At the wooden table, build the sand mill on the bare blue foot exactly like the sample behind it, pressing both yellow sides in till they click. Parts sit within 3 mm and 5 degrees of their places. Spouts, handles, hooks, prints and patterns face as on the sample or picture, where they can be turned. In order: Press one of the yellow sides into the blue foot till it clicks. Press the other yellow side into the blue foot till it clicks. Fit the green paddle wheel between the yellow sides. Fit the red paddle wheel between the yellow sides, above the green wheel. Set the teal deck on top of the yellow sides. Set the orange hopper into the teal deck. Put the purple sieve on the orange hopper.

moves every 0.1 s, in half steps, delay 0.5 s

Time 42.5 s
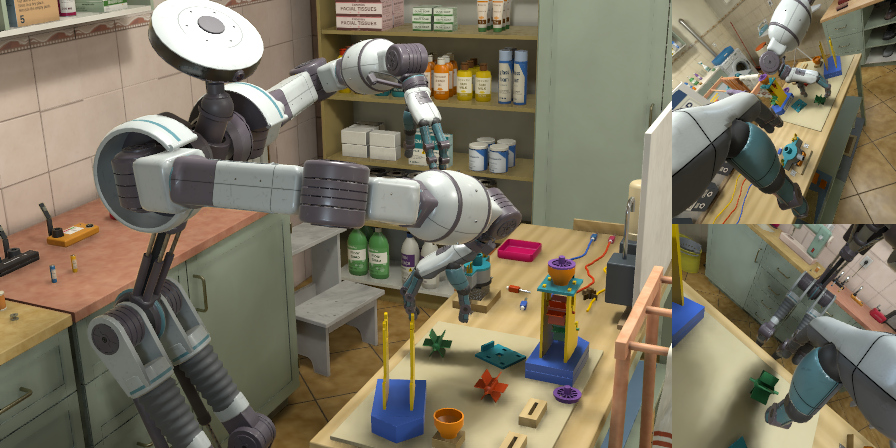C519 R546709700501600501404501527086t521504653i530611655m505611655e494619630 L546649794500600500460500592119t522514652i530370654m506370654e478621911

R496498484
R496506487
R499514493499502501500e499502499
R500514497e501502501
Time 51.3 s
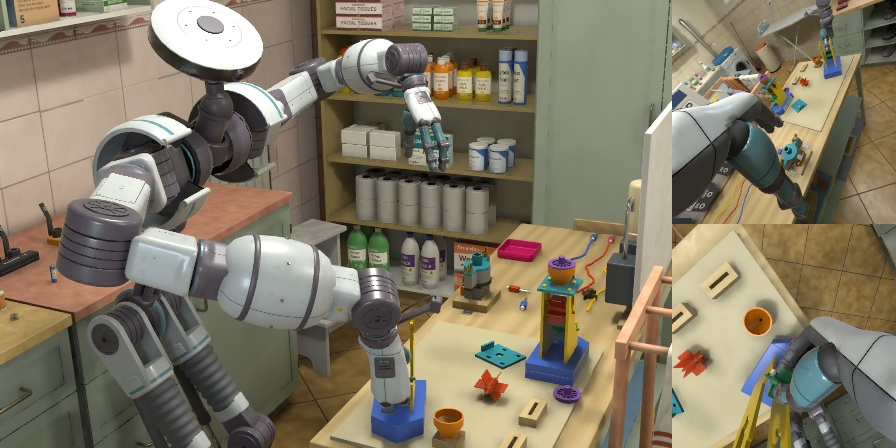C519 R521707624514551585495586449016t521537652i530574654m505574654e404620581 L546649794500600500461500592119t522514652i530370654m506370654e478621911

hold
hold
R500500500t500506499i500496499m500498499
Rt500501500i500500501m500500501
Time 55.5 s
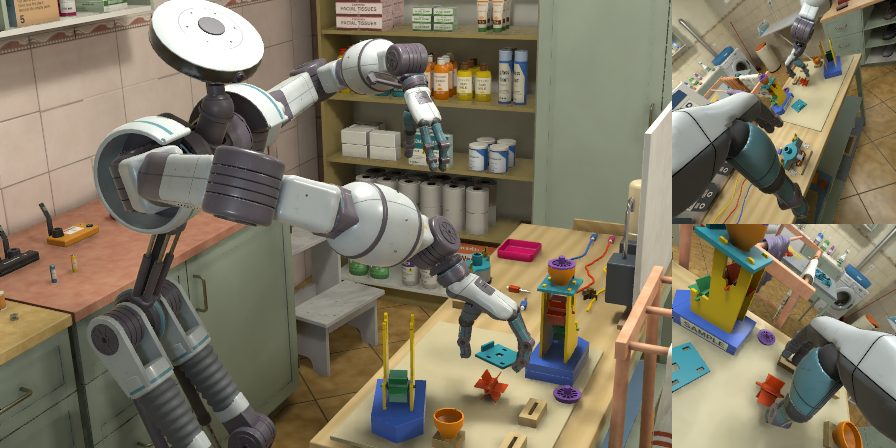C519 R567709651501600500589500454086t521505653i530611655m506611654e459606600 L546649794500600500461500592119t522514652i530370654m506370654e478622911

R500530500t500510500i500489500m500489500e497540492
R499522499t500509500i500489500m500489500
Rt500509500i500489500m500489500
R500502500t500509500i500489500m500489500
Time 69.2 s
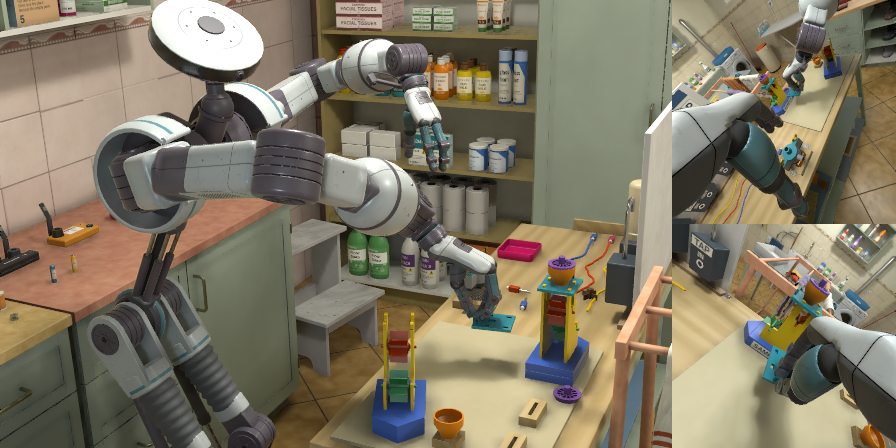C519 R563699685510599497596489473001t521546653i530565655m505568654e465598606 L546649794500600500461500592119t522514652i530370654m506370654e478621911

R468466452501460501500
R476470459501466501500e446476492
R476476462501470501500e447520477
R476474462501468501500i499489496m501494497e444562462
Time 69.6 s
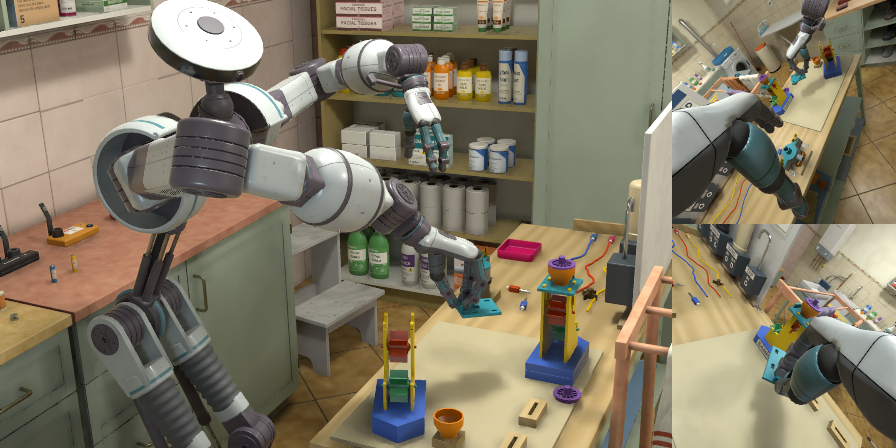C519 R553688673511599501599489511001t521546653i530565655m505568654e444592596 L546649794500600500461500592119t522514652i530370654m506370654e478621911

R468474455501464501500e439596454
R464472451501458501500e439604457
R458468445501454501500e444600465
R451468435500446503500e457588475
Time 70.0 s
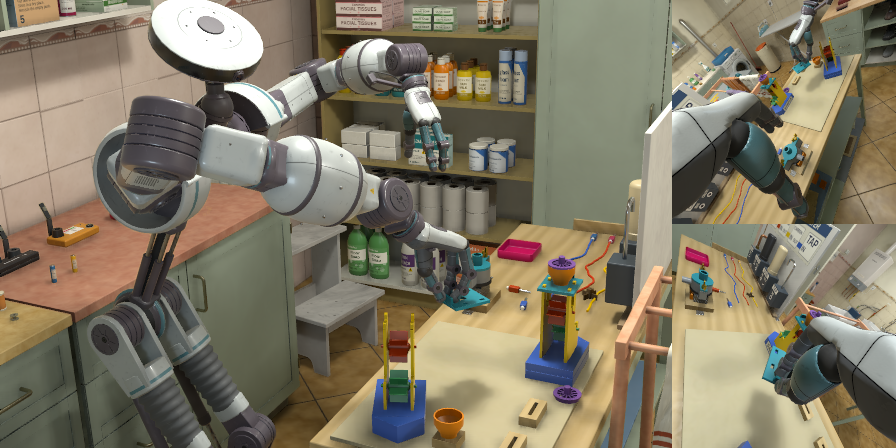C519 R546681664511599504591489540001t521546653i530565655m505568654e429584594 L546649794500600500461500592119t522514652i530370654m506370654e478621911

R444464426500440503500e464558485
R440470419501434501500e476534490
R440478419501434501500
R448500430500442503500
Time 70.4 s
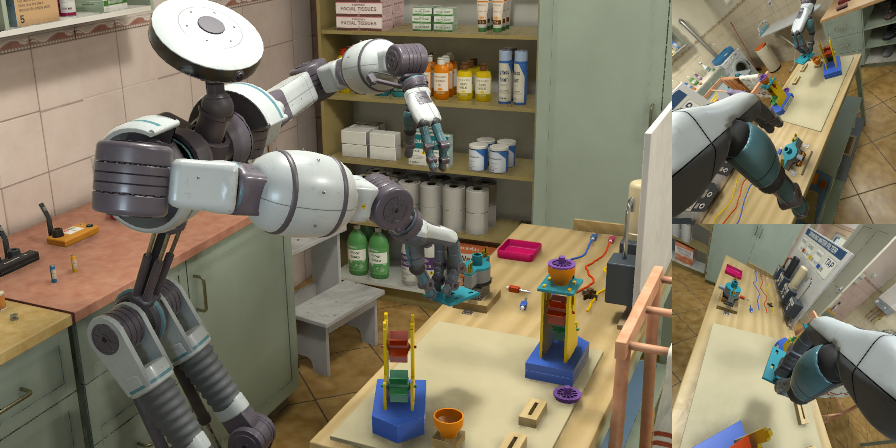C519 R539674654509599507576488564001t521546653i530566655m506568654e414604584 L546649794500600500461500592119t522514652i530370654m506370654e478621911

R460518447499454504500
R477530469499466504500
R490530485499476504500
R497526494
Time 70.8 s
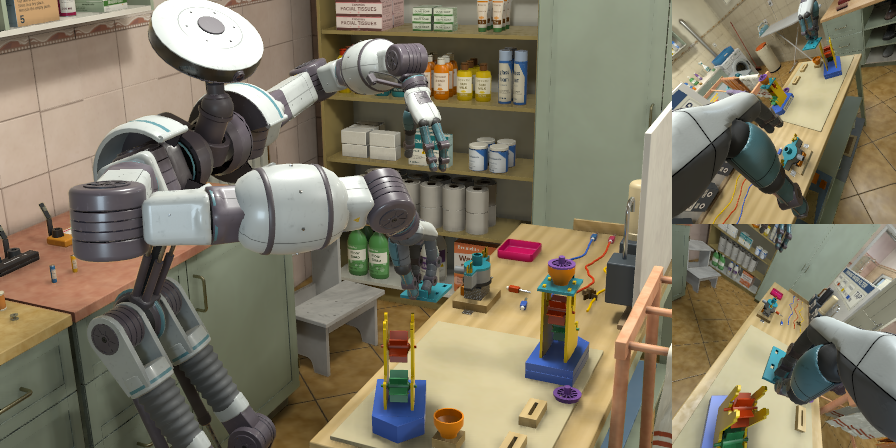C519 R529668641507599509548489587001t521546653i530566655m506568654e408612582 L546649794500600500461500592119t522514652i530370654m506370654e478621911

R500518497e510498501
Re504492501
hold
hold
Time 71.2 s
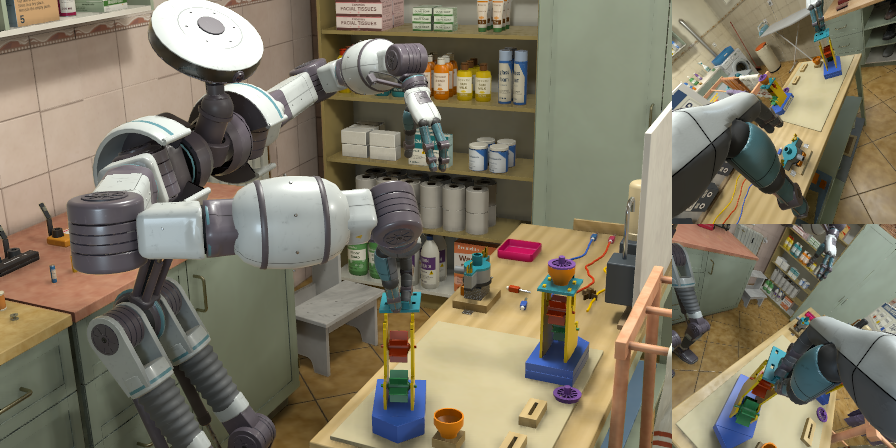C519 R520671630504599511514488598001t521546653i530566655m506568654e410617582 L546649794500600500461500592119t522514652i530370654m506370654e478622911

hold
R500504500501506504500
R500508500503510506500
R500510500501510504500t503516495
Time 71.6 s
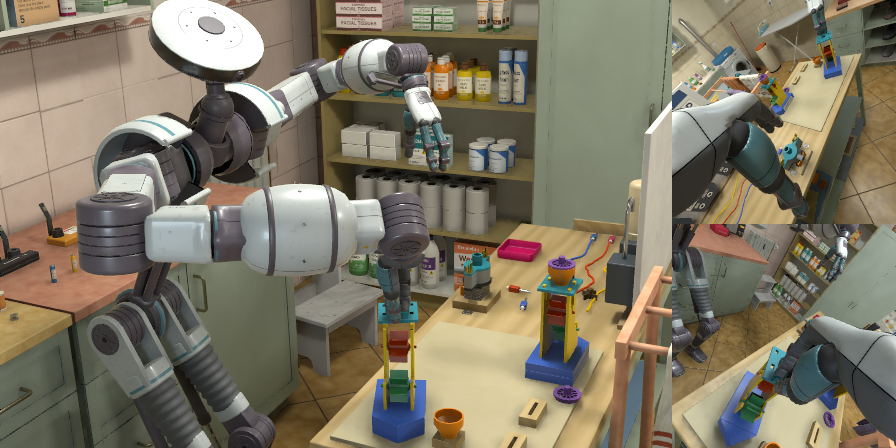C519 R520674629502599511511489599001t521546653i530566655m506568654e411616582 L546649794500600500461500592119t522514652i530370654m506370654e478621911

R500510500
R500510500
R500510500
R500510500
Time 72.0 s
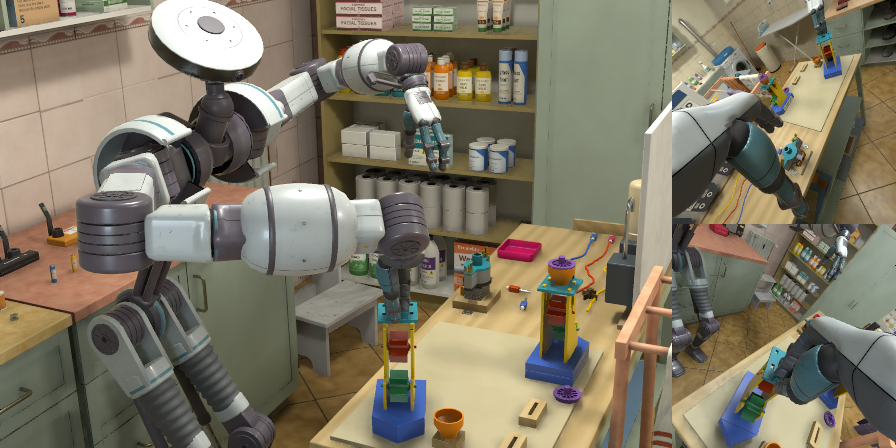C519 R520674629501599511513489599001t521546653i530566655m506568654e411616582 L546649794500600500461500592119t522514652i530370654m506370654e478621911

R500510500
hold
hold
hold
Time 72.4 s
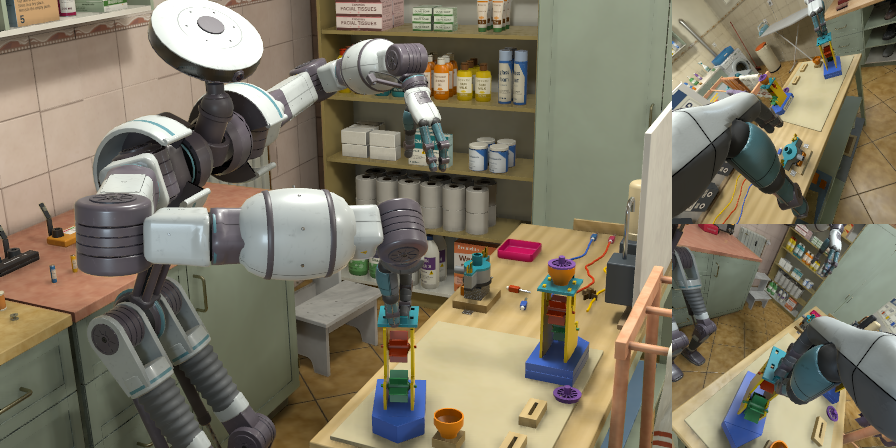C519 R519676629500599511517489598001t522546653i530566655m506568654e410617582 L546649794500600500461500592119t522514652i530370654m506370654e478621911

R500508500
R500514500500498500500
R500512500
hold
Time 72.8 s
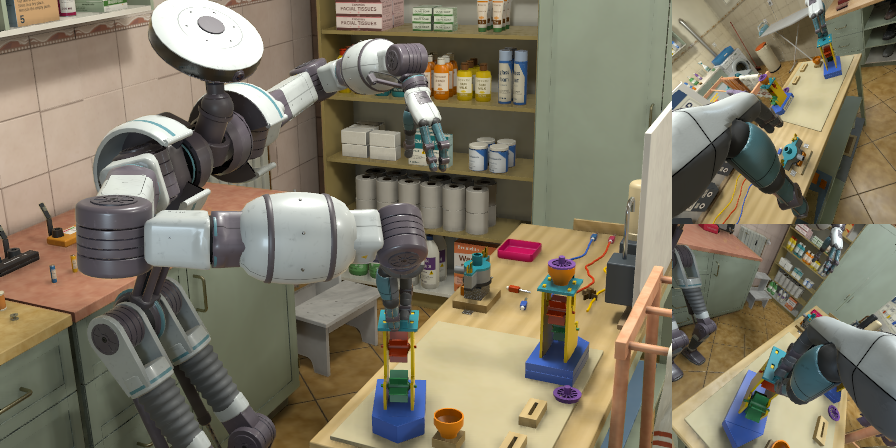C519 R520678629500599511517489598001t522546653i530566655m506568654e410618582 L546649794500600500461500592119t522514652i530370654m506370654e478621911

hold
hold
Rt501508498i499494498m500497499
R500500500t500501500i500499500m500500501
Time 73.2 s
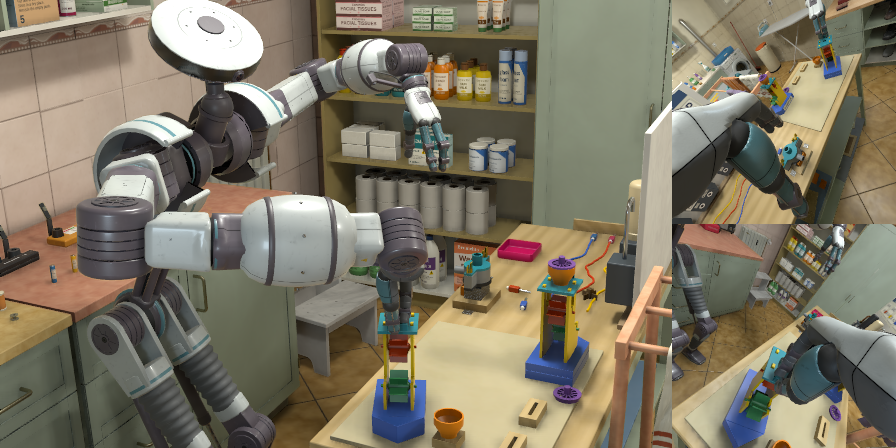C519 R519679629500599511517489598001t522546653i530566655m506568654e411618582 L546649794500600500461500592119t522514652i530370654m506370654e478621911

Rt500499500i500501500m500501500
hold
Rt500500499i500501499m500501499
R500498500t500499500i500501500m500502500
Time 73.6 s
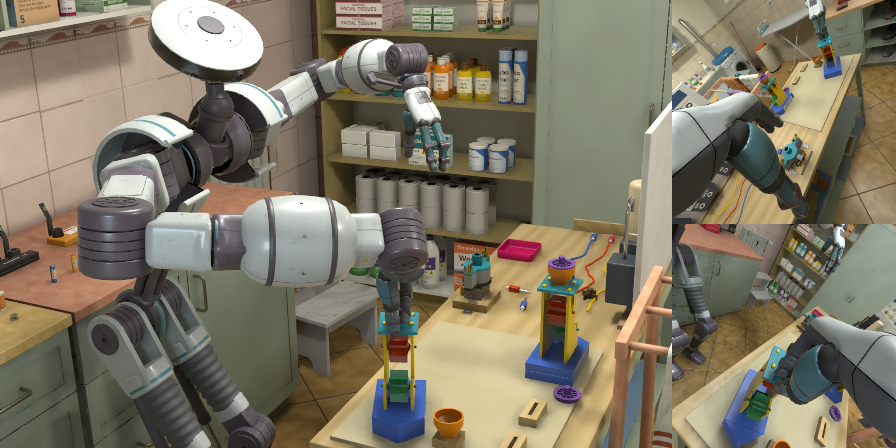C519 R520679629500599511516489598001t522546653i530566655m506568654e411618582 L546649794500600500461500592119t522514652i530370654m506370654e478621911

R500496500t500496500i500506500m500505500
R500492500t500492500i500512500m500508500
R500484500t500490500i500513500m500510500
R501474501t500489500i500512500m500511500
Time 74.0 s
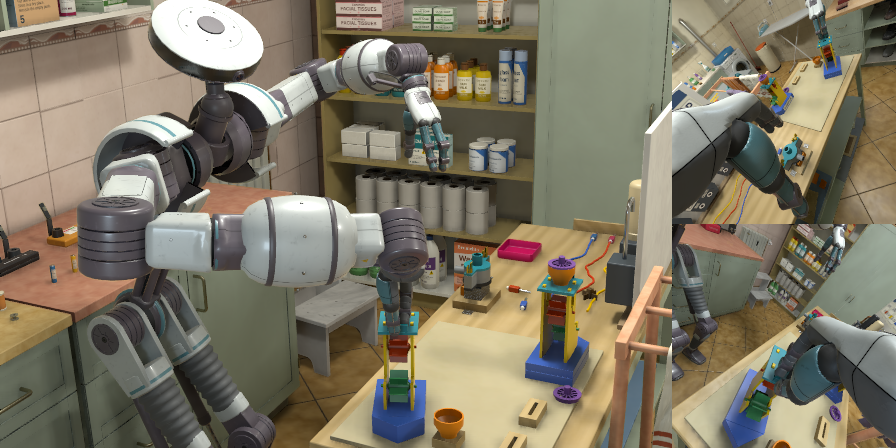C519 R520679629500599511516489598004t522543654i530567655m506569654e411618582 L546649794500600500461500592119t522514652i530370654m506370654e478621911

R503464503t500489500i500511500m500511500
R506458503t500489500i500510500m500511501e501484501
R517466505500502500500t500489500i500511500m500511501e516480504
R530480510497506500500t500489500i499511500m500511500
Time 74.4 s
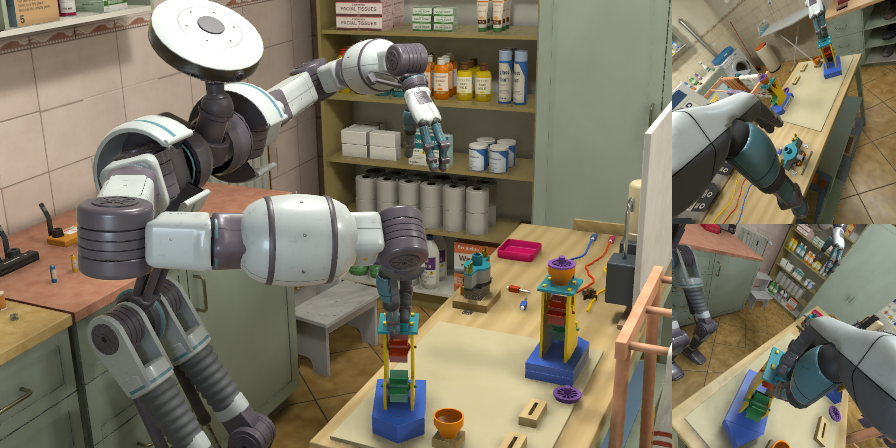C519 R519678629500599511517489598021t521536653i530578655m506577654e411618582 L546649794500600500461500592119t522514652i530370654m506370654e478621911

R550498507497508500500t500489500i499511500m500511500
R564522498496508501500t500489500i500511500m500511500
R572544484494510500500t500489500i500511500m500511500e560502511
R570562468493512499500t500489500i500511500m500511500e554506511
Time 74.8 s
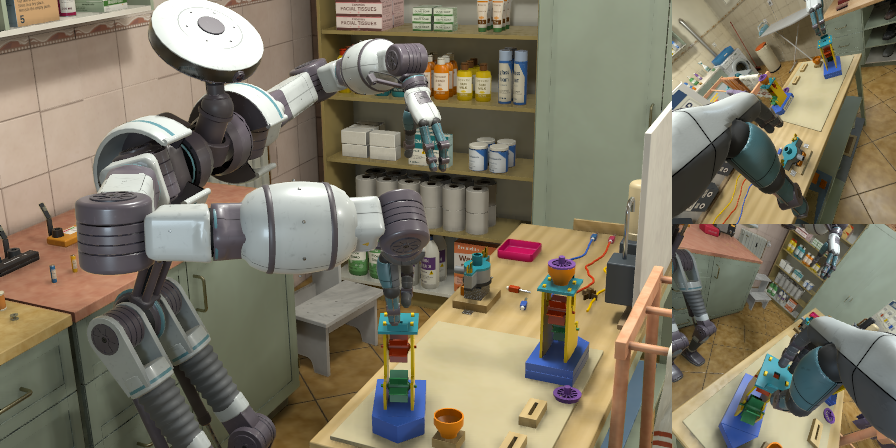C519 R521671630500599511517489598048t521523653i530592655m506591655e412615582 L546650794500600500461500592119t522514652i530370654m506370654e478622911

R556576451493512499500t500488500i500510500m500511500e543518508
R539586443493512499500t500488500i500510500m500511500e527528504
R523592439493514499500t500490500i500509500m500510500e511532500
R511594440493514499500t500496500e504530499
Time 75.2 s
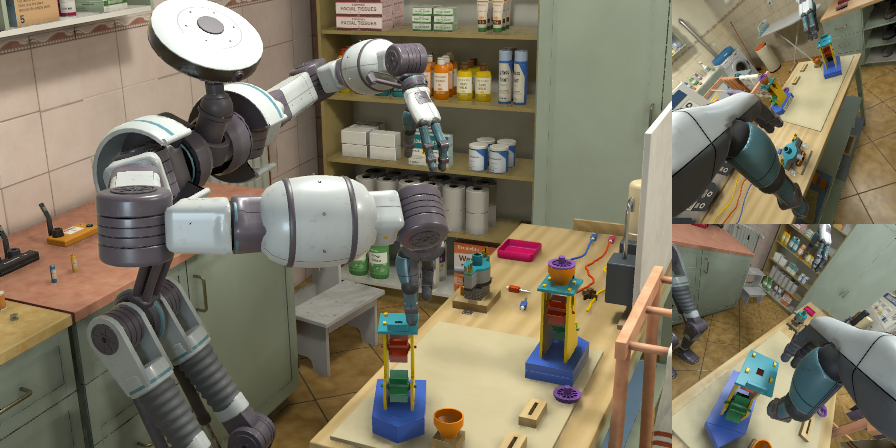C519 R531672630500600509522491597073t521511653i530604655m506604655e419615583 L546649794500600500460500592119t522514652i530370654m506370654e478621911

R502584449493512499500e497528497
R497574463496508499500e494526497
R494560477496506499500e494520497
R496538487496506499500
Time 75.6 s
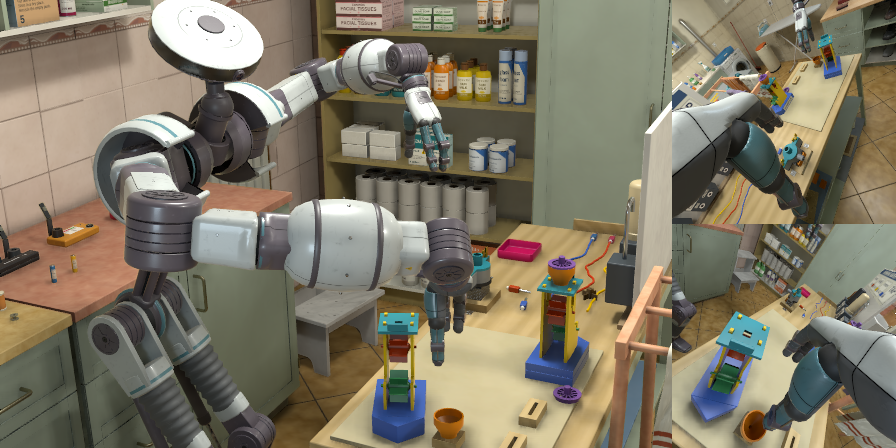C519 R542690619500600504531496595105t521494654i530620655m506620655e429619585 L546650794500600500461500592119t522514652i530370654m506370654e478621911

R497518494
hold
R500500500
hold
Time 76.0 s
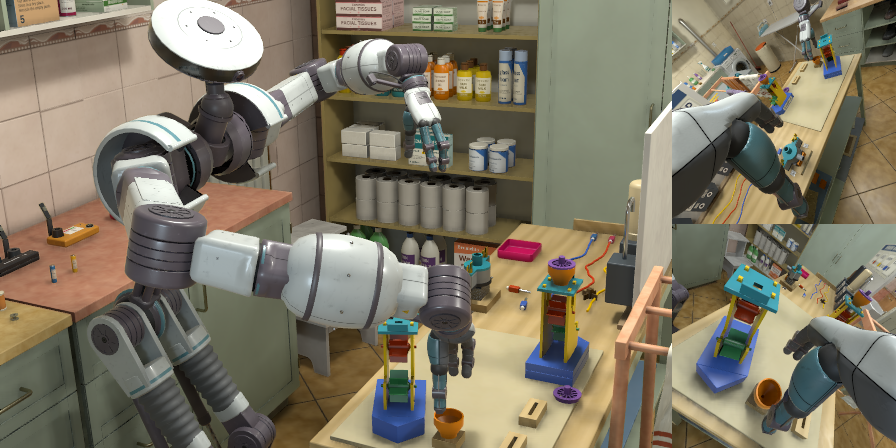C519 R542706611500600502538498593108t521494654i530622655m506622655e429625585 L546649794500600500461500592119t521514652i530370654m506370654e478622911

R500502500m500499500
R500512500t500504500i500497500m500496500
R500524500t500507500i500493500m500492500
R500534500t500510500i500490500m500490500
R500536500t500509499i500491499m500489499
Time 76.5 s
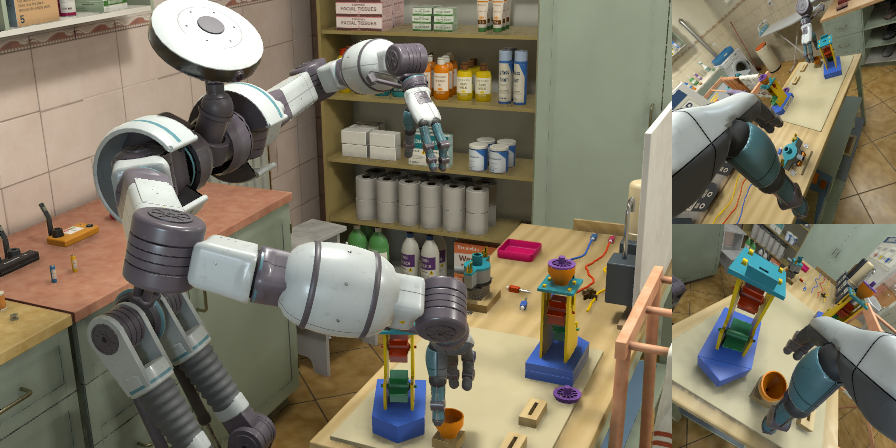C519 R542708610501600500539500592108t521494654i530622655m506622655e428625584 L546649794500600500461500592119t522514652i530370654m506370654e478621911

R500532500t500509499i500491499m500489499
R500526500t500509500i500491500m500490500e507506501
R501516501t500510500i500490500m500490500
R501508501t500511500i500489500m500489500
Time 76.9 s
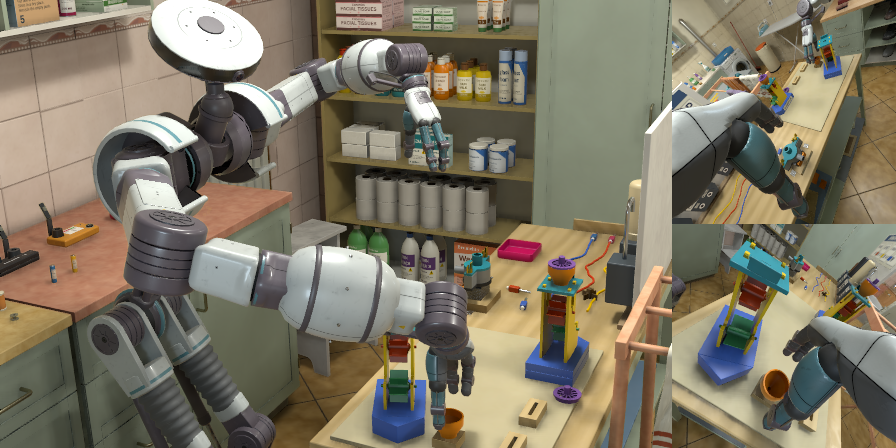C519 R542712610501600500539500592094t521501654i530615655m506615655e429627585 L546649794500600500461500592119t521514652i530370654m506370654e478621911

Rt500510500i500489500m500489500
Rt500510500i500489500m500489500
Rt500509500i500495500m500495500
Rt500498500i500499500m500501500
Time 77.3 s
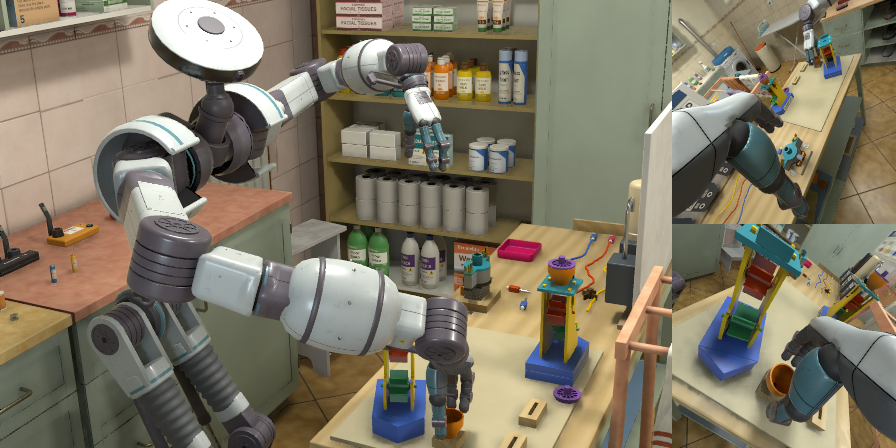C519 R542717610501600500539500592072t521511653i530604655m506603654e430629585 L546649794500600500461500592119t522514652i530370654m506370654e478621911

Rt501503499i500497499m500500499
Rt501508499i500493499m500497499
Rt501513498i500491498m500496499
hold
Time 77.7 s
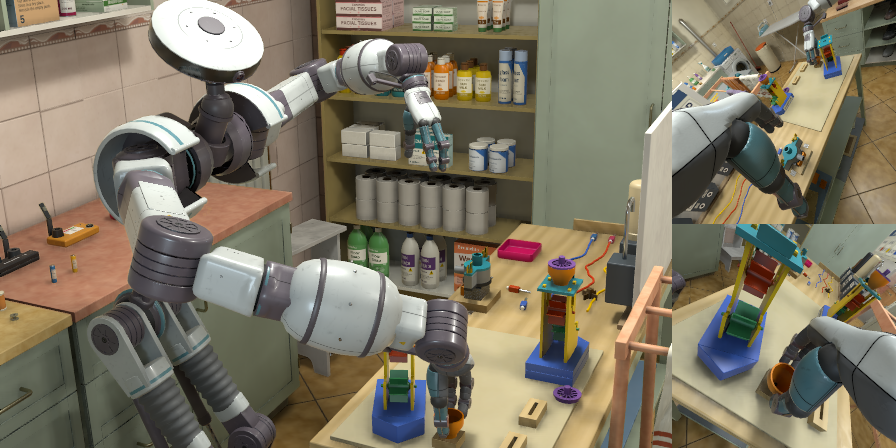C519 R542718610501600500539500592048t521522653i530592655m506589654e430629585 L546649794500600500461500592119t522514652i530370654m506370654e478622911

Rt501514498i500489499m500495500
hold
Rm500495499
R500492500
R500480500
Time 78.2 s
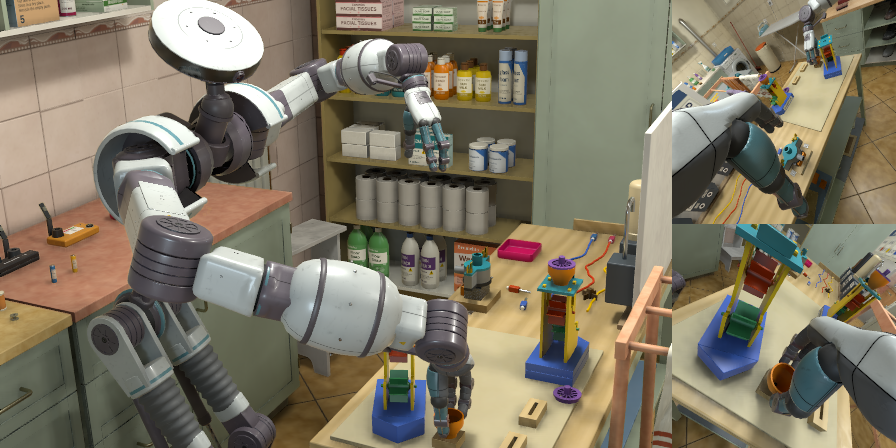C519 R542718610501600500539500592046t521523653i530591654m506589654e430629585 L546649794500600500461500592119t522514652i530370654m506370654e478622911

R500462500
R499448501500498500500
R499428501500494500500e497470500
R497412503500492500500e494462500
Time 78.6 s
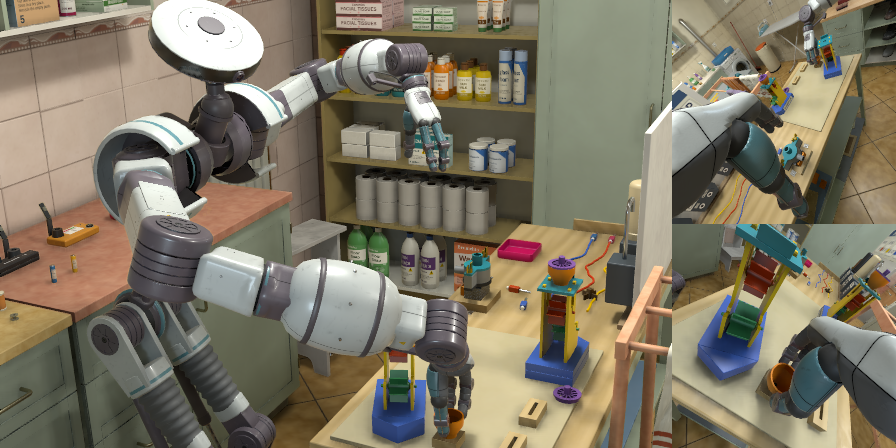C519 R542718610501600500539500592046t521523653i530590655m506588655e430629585 L546649794500600500461500592119t522514652i530370654m506370654e478622911

R497400506500490500500e496456501
R492402509500488503500e496464501
R490394513500488500500e493460501
R485398519500488500500e489466500
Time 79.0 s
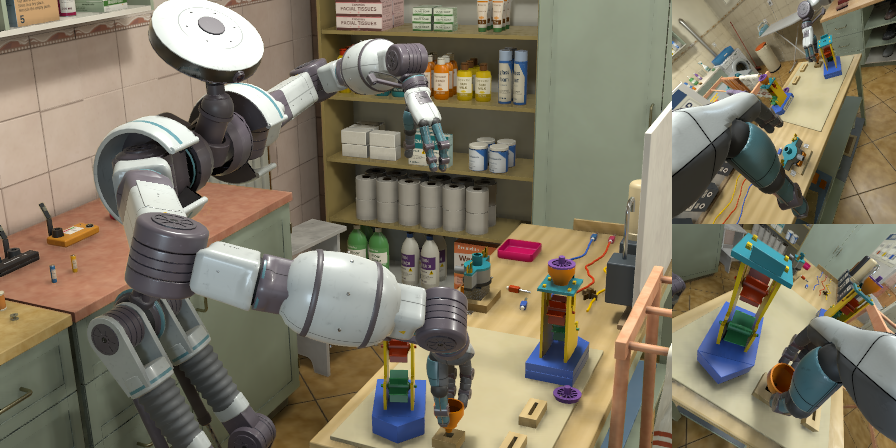C519 R542710610501600500538500592046t521523653i530590655m505588654e428626584 L546649794500600500461500592119t522514652i530370654m506370654e478621911

R482398527500488500500e487462502
R474408536500488503500e487466502
R468414547500488500500
R458436557500490500500
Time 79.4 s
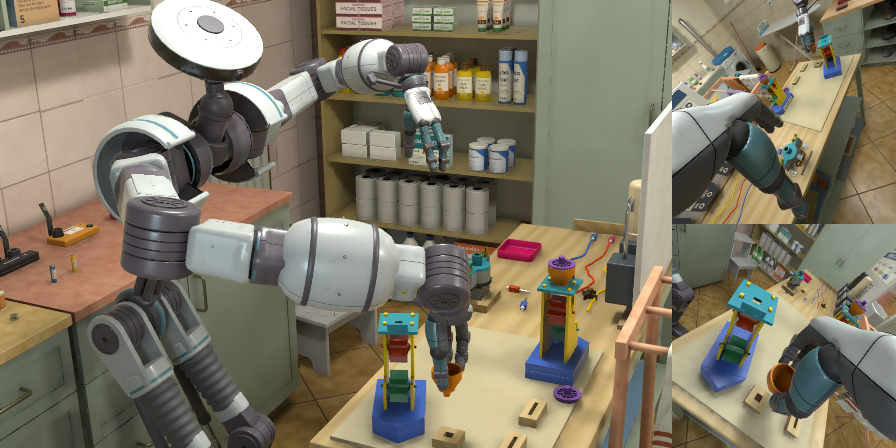C519 R541690612501600500531500595046t521523653i530590655m505588654e427617585 L546649794500600500461500592119t522514652i530370654m506370654e478621911

R453458563500490500500
R450480566501490501500e472494495
R451506564501490501500e477500495
R458522557501492501500e480504495
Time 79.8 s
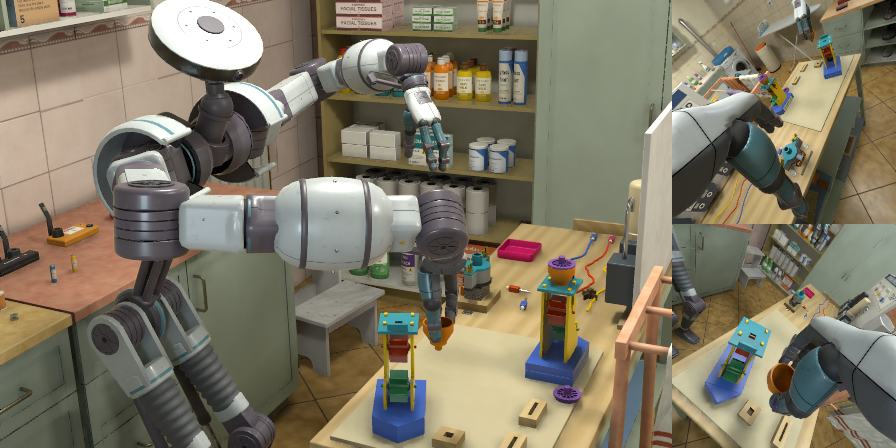C519 R537672616502600500524500597046t521523653i530590655m505588654e424611585 L546649794500600500461500592119t521514652i530370654m506370654e478621911

R472532540501494501500e489512494
R486526520e497510497
R496520507500498500500e499504499
R499512501
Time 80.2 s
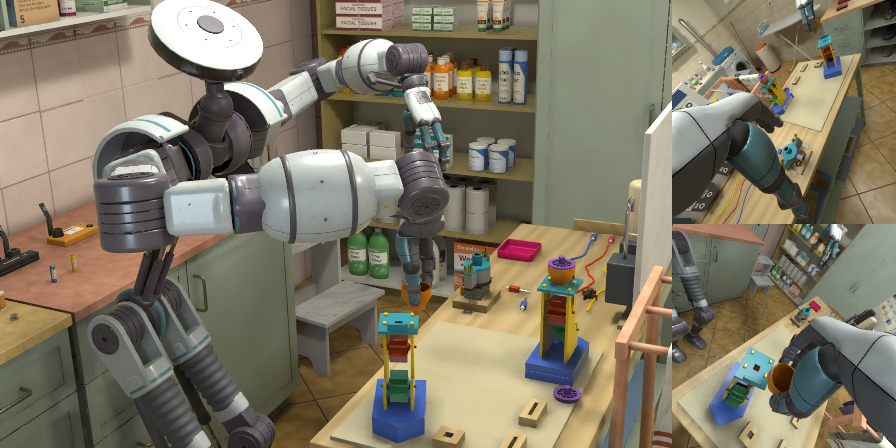C519 R528662629502600499517501599046t521523653i530590655m505588654e418609584 L546649794500600500461500592119t522514652i530370654m506370654e478621911

R500506500
hold
hold
hold
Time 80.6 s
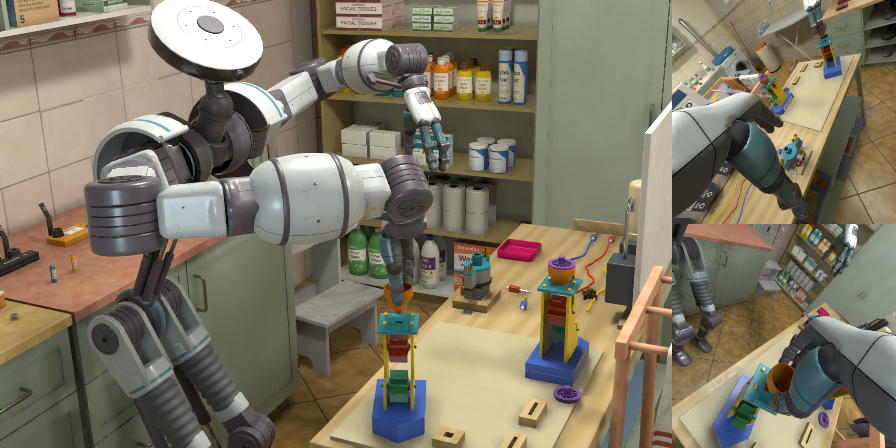C519 R521668638502600499512501599046t521523653i530590655m505588654e415611583 L546649794500600500461500592119t522514652i530370654m506370654e478621911

R500502500503500500500
R500506500504500501500
R500508500
R501508501501500501500
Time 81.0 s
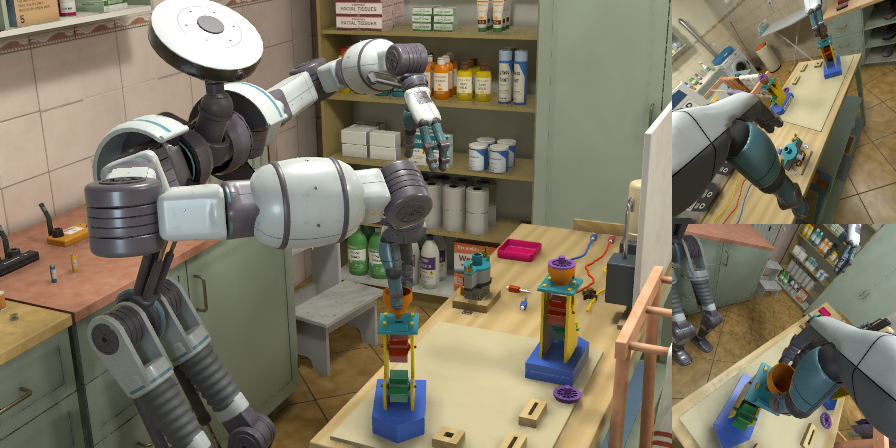C519 R521669638502600499512501599046t521523653i530590655m505588654e415611583 L546649794500600500461500592119t522514652i530370654m506370654e478621911

R501508501
R500510500
R500512500
R500512500
R500510500
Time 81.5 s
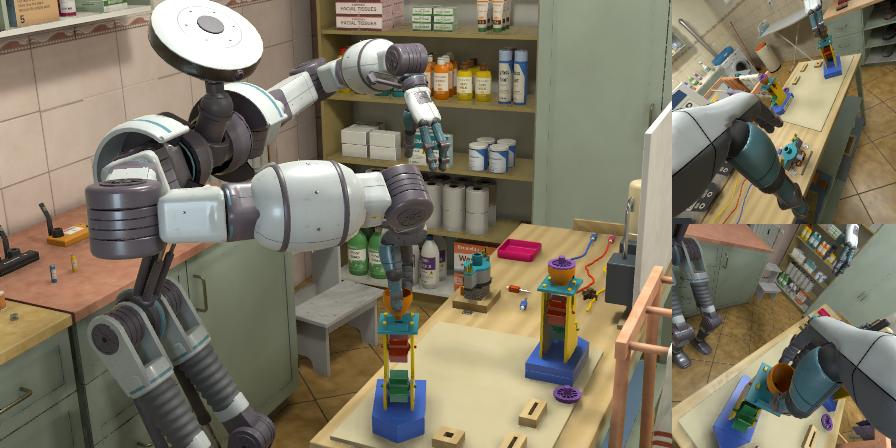C519 R521670638501600501512499599046t521523653i530590655m505588654e415611583 L546649794500600500461500592119t522514652i530370654m506370654e478621911

R500510500
R500510500
R500510500
R500508500
